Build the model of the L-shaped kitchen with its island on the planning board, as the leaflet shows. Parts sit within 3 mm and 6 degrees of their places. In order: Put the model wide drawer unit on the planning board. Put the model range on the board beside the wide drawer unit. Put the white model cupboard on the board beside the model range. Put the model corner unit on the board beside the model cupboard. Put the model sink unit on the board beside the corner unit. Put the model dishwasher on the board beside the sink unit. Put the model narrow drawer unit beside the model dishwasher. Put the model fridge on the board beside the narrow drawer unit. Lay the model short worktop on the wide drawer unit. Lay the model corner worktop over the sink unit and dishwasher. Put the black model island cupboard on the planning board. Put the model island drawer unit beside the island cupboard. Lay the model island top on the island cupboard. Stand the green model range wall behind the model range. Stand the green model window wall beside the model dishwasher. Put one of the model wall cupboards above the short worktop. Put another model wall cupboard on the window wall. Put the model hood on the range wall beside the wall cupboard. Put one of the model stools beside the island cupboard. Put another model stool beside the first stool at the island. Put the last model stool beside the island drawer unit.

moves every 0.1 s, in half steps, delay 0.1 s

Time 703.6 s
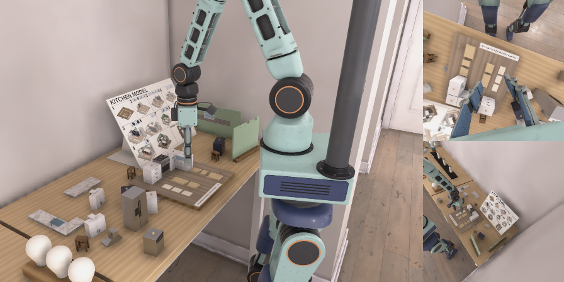C524 R482628503500600501515501401060e517481482

R492510375498440500500
R486510375498440500500
R478510374498440500500
R469512378498442500500
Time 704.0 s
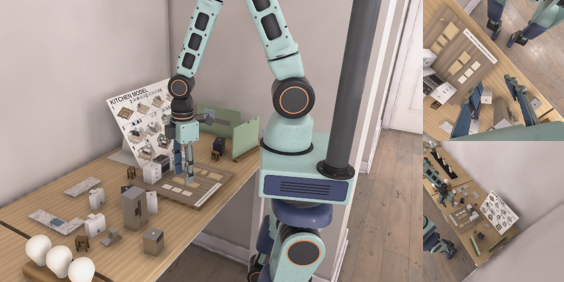C524 R479630476500600501557501418060e517480472

R461514377498440500500
R459516385498444500500
R457518389498452500500
R454522395498462500500
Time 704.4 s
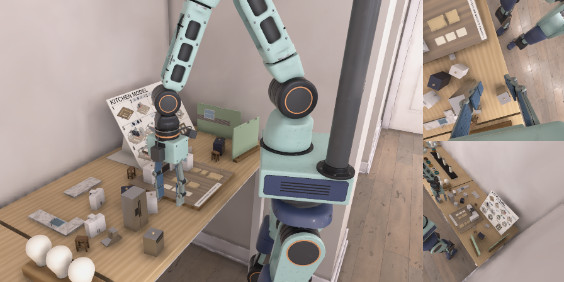C524 R471633450500600501587501450060e510484462

R459526413498476500500
R468530434498488502500
R480532459498494502500
R491530483
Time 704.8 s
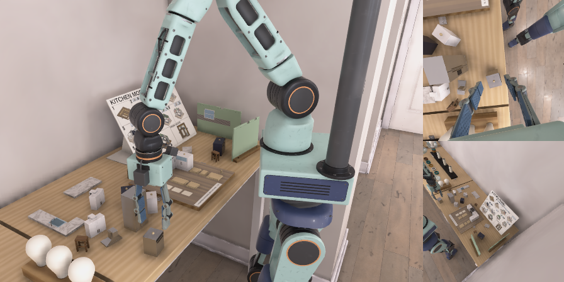C524 R463639433500600501594500465060e501491453

R498518498
hold
hold
R500498500500500500500
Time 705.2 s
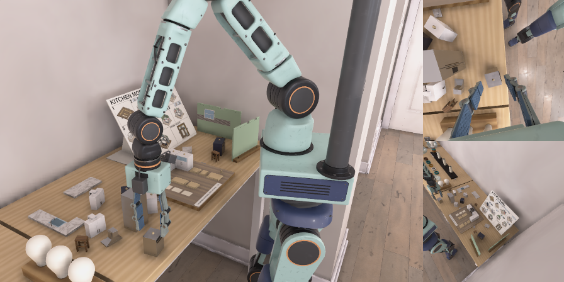C524 R463642432500600500594500465060e498494451

hold
R500500500
R500506504
R500514506
R500526504
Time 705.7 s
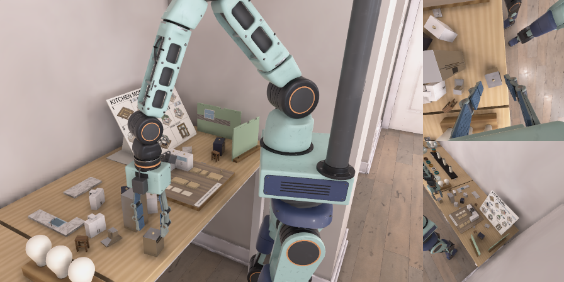C524 R463643432500600500594500465060e497494451

R500534500
R500532500
R500522500
R500514500
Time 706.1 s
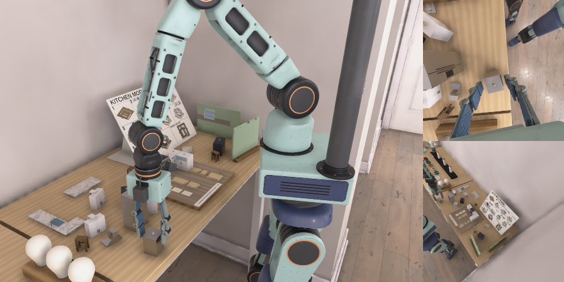C524 R462649432500600500594500465060e493498449

R500508500
hold
hold
hold
R500500500500498500475
